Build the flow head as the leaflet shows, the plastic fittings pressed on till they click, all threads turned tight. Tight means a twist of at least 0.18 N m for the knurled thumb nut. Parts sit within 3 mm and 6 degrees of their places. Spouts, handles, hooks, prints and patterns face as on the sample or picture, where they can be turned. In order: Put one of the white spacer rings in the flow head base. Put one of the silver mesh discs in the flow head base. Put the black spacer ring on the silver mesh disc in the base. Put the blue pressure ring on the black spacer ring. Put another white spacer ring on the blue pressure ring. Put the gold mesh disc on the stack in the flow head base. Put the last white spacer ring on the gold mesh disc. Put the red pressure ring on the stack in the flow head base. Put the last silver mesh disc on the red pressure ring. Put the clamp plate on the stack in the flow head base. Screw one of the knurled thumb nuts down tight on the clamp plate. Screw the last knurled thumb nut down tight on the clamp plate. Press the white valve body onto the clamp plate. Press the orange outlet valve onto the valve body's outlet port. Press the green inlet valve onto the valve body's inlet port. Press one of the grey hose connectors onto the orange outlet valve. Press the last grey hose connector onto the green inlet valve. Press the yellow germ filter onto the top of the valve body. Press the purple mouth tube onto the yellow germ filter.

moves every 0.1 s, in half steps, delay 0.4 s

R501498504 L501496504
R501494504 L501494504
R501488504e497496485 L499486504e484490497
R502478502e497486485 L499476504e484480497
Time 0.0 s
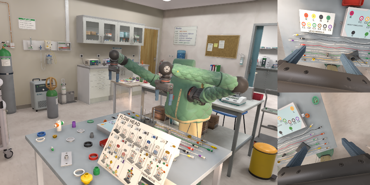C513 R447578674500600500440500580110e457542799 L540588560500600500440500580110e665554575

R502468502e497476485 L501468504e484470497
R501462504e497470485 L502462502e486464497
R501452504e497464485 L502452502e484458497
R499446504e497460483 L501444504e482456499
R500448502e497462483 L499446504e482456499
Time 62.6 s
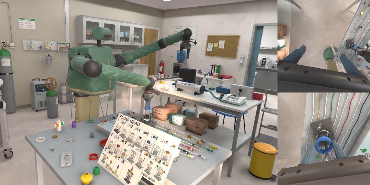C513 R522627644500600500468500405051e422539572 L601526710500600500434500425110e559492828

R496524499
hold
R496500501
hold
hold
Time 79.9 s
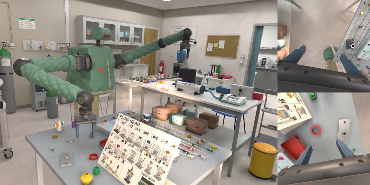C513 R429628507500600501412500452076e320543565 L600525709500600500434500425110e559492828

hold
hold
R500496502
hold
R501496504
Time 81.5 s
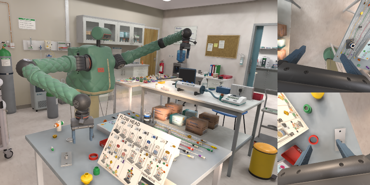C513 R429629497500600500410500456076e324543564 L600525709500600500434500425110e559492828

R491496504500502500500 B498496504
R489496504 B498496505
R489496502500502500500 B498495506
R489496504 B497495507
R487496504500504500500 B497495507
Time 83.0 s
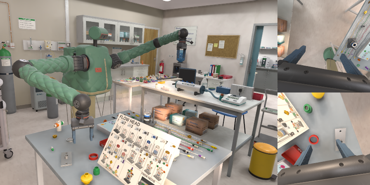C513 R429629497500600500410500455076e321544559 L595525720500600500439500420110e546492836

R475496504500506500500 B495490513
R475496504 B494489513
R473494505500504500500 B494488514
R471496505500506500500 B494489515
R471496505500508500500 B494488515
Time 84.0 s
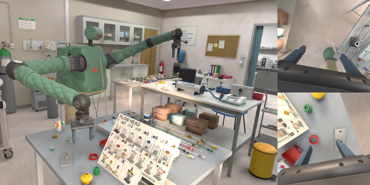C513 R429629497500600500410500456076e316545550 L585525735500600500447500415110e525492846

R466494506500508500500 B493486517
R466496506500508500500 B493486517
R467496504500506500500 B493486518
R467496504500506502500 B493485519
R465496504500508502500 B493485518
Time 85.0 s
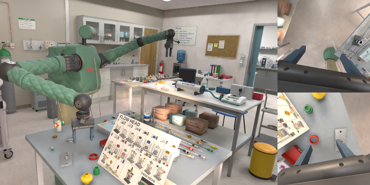C513 R429629497500600500411500455076e312546539 L570525754500600500459500409110e497492856

R465496504500506500500 B492484520
R465496504500508500500 B492484520
R462496505500508500500 B492484520
R462496505500508500500 B492484520
R460496505500508500500e479510506 B492484520
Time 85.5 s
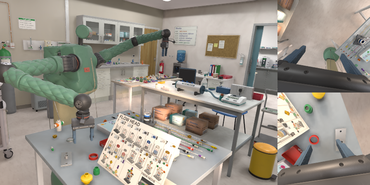C513 R430629497500600500410500455076e310547532 L561525763500600500466500406110e480492859

R462496505500508500500e476510508 B492484520
R461496503500508500500e476508508 B492485520
R463494503500508500500e478506508 B492484520
R462496505500508500500 B492484520
R463496503500508500500 B492484520
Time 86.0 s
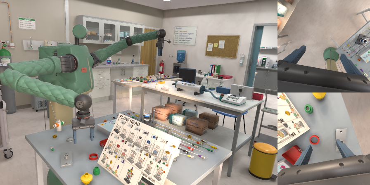C513 R430629497500600500411500455076e309548525 L551525772500600500473500404110e463492862

R460498505500508500500 B492484520
R462496505500506500500 B492484520
R463496503500508500500 B492484519
R464496506500508500500 B493484519
R460496505500508500500 B493485520
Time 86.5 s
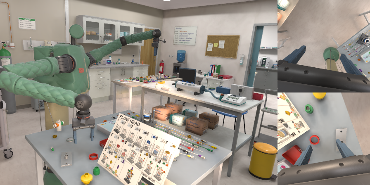C513 R430629497500600500411500455076e307551518 L540525781500600500480500402110e446492863

R463496503500508500500 B492485520
R465496504500508500500 B492485519
R463496503500506500500e479506506 B493485518
R463496503500506500500e479508506 B493485519
R465498504500508500500e479506506 B492485519
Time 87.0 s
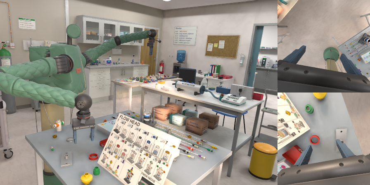C513 R431630497500600500411500455076e306552511 L529525788500600500488500401110e429492863

R467498504500508500500e477502506 B492485518
R465496504500506500500e479504506 B493486517
R467496504500506500500 B494487517
R468494506500508500500 B493486518
R469496504500508500500 B493486517
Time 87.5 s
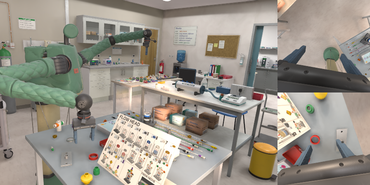C513 R431630497500600500411500455076e306553504 L517525794500600500495500400110e412492862

R467498502500506500500 B494487516
R467498502500506500500 B494488516
R469496502500506500500e483504505 B494488516
R471494505500506500500e483506505 B494488515
R473496505500506500500e483508505 B494488514
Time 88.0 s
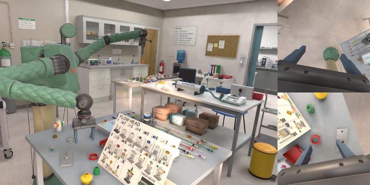C513 R431629497500600500411500455076e306554498 L507526799500600500501500400110e397492860

R473496503 B494489514
R473498501500504500500 B494489514
R473498503500506500500 B495489514
R473496503500506500500 B495490513
R477496502500504500500 B495491512
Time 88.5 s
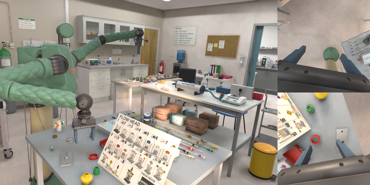C513 R431629497500600500411500455076e306556493 L497525803500600500507500400110e384492857

R477496502498504500500 B495491511
R477496502498504500500 B496491511
R479496502500504500500e491504502 B496491511
R481496503500504500500e491506502 B496492510
R479498502500504500500e493504503 B496493509
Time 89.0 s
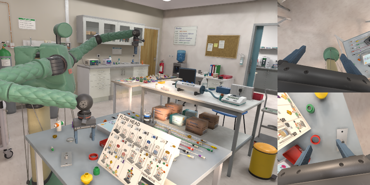C513 R431629497500600500411500454076e306556488 L488525806500600500512500401110e373492854

R479496502500504500500e491500502 B496493509
R483496503500504500500e496500501 B497493508
R485496503e494502501 B497494508
R486496501500502500500 B497494507
R486496501500502500500 B497495506
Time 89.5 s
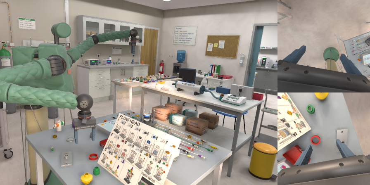C513 R432630497500600500411500454076e307557484 L481525807500600500516500401110e365492852

R486496501500502500500 B498495506
R487496502500502500500 B498496506
R489496502500502500500 B498497505
R491496502500502500500 B498497504
R491496502500502500500 B499497503
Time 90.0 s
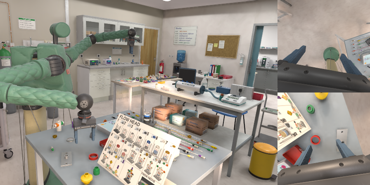C513 R432629497500600500411500454076e307557482 L477526808500600500518500402110e358492849

R494498501 B499498502
R496498501 B499498502
R496496501
R494496501
hold
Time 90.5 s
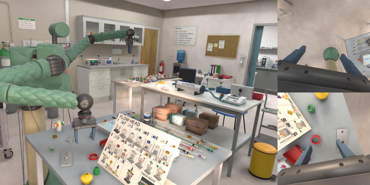C513 R432629497500600500411500454076e308557480 L473525809500600500520500402110e355492848

hold
hold
hold
R498498500
R502500488500502500500
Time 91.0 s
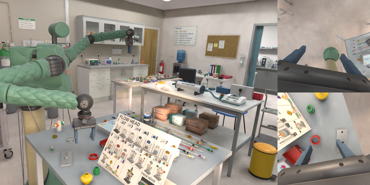C513 R432629497500600500411500454076e307557480 L473525809500600500521500402110e354492848

R509502473500506500500
R519506455500510500500e521502494
R526510438500514500500e528506493
R531512422500516500500e540502491
R534514415498518500500e540502491
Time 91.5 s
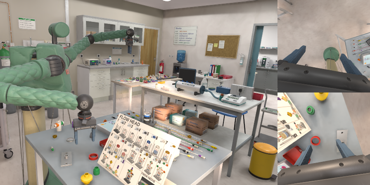C513 R432630496500600500411500455076e308556480 L473525809500600500521500402110e354492848

R535514409498520498500e548498491
R535514409498520498500e550500491
R535516409500520500500e552502491
R536516413498520500500e563500491
R535522411498522500500e565494492
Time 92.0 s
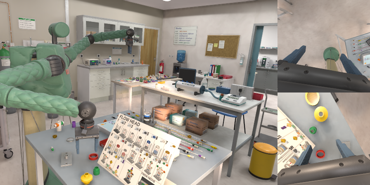C513 R440634476500600500405500468076e315557478 L473525809500600500521500402110e354492848

R534528415498524500500e564494493
R527536430498520498500e562500495
R520542449498512498500e558500496
R509540471498506500500
R501530492498504500500
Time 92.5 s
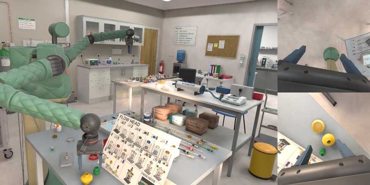C513 R450640451499600501401500488076e328557476 L473526809500600500521500402110e354492848

R496514501
R498502502
hold
hold
hold
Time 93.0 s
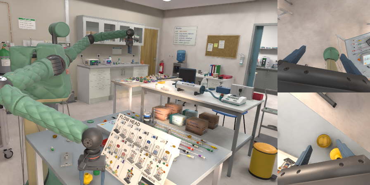C513 R454651441500600500400500497076e338556475 L473525809500600500521500402110e353492848

hold
R497496504
hold
R497494504
hold
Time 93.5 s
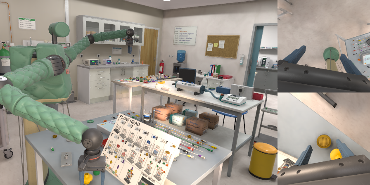C513 R454651441500600500400500497076e338556475 L473525809500600500521500402110e354492848

hold
hold
R498508502500500500493
R497518504
R497526504
R498528502e522502500
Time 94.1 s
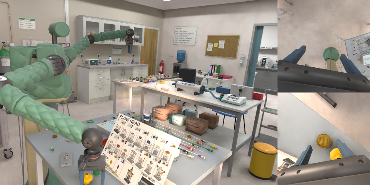C513 R454651441500600500400500497076e338556475 L473525809500600500521500402110e354492848

R498522500e516506501
R496512499e518502499
R496502501
hold
R498496502
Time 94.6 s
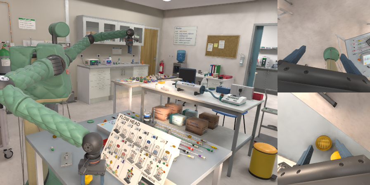C513 R454656442500600500400500497069e341556475 L473525809500600500521500402110e354492848

R498496502500500500478
hold
hold
hold
hold
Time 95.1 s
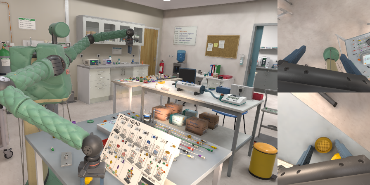C513 R454659441500600500400500497069e341557475 L473525809500600500521500402110e353492848

R498496502500500500494
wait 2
R498480502
R498460502500502498500
R497434504500506498500e488502500
R492416511500512500500e480502500
R477416547500520500500e463502501
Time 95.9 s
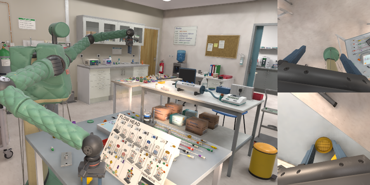C513 R454659442500600500400500497051e341557475 L473525809500600500521500402110e354492848

R460426582500526500500e438502505
R450446607500530500500e436502507
R444464616502530500500e437506509
R443474620502530500500e443506510
R443478624502530500500e447504511
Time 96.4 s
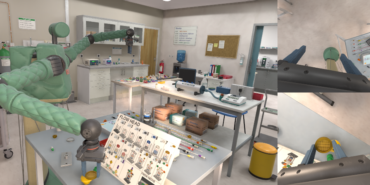C513 R451641448500600500400500509051e332557476 L473525809500600500521500402110e353492848

R443480624502528500500e455500510
R445480622502528500500e464502510
R452478627502530500500e472502507
R462478629502530500500e489506504
R478480632502532500500e517504497
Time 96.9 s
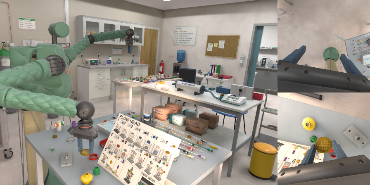C513 R437632479500600499407501536051e313558479 L473525809500600500521500402110e354492848

R493482635502532500500e541500489
R512486634502532500500e570500482
R529486629502532500500e599498480
R548488627502532500500e628492477
R562488619502532500500e650484481
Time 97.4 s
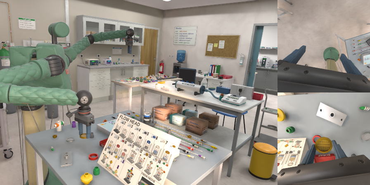C513 R428628509501600499419501558051e306559481 L472525809500600500521500402110e354492848

R569490610502530500500e661478489
R578488608500528498500e671470499
R580492606500528498500e677462510
R582492607500528500500e679460523
R580492604502528500500
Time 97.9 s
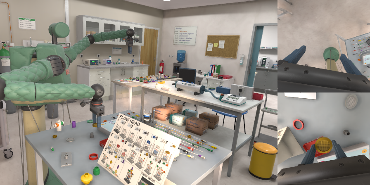C513 R440625546500600500442500581051e332558476 L473526809500600500521500402110e354492848

R582490605500528498500
R579490602500528498500
R579490602500528500500
R581490602500528500500e649464574
R581490602500528498500e639464583
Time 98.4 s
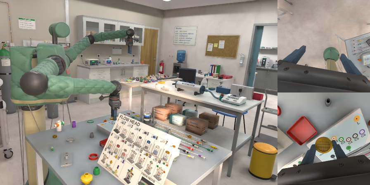C513 R461624571499600500463500593051e377548479 L473525809500600500521500402110e354492848

R582490605500530498500e634472590
R581492602500528498500e621480591
R581492600500528498500e614484596
R579492600500528498500e606486601
R581490602502528498500e601492606
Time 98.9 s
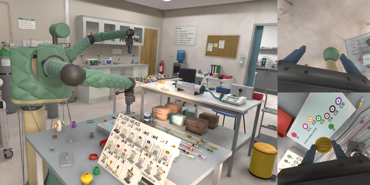C513 R484622599500600500489500599051e415539496 L473525809500600500521500402110e353492848

R580492598500526498500e594496611
R568492586500524500500e576496597
R558494572500520498500e563502589
R543492553502514498500e546502569
R527494531502510498500
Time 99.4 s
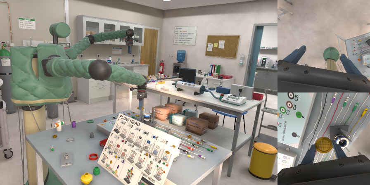C513 R509621629500600500518500598051e444535520 L473525810500600500521500402110e353492848

R510496512
R500498500500502500500
hold
R498498498
hold
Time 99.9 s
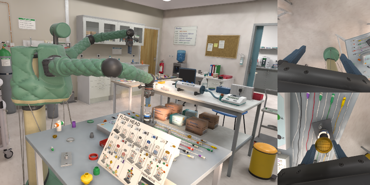C513 R522620645500600500532500595051e457533538 L473526810500600500521500402110e353492848

hold
R499498496
R497498493
hold
hold
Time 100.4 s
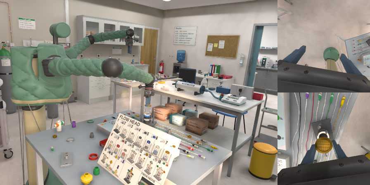C513 R522620645500600500532500595051e458533539 L473526810500600500521500402110e353492848

hold
hold
R500510498
R500524498
R501532496
R501534496
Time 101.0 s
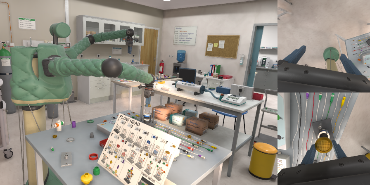C513 R522620644500600500532500595051e457533539 L473526810500600500521500402110e353492848

R498532498
R498530498
R498532498
R498532498
R498526500
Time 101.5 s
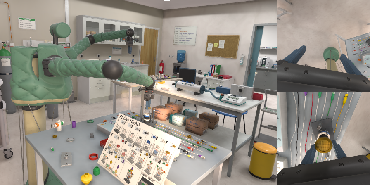C513 R522627644500600500532500595051e458536539 L473526810500600500521500402110e353492848

R498518498
R498506498
hold
hold
R496498497500500500516
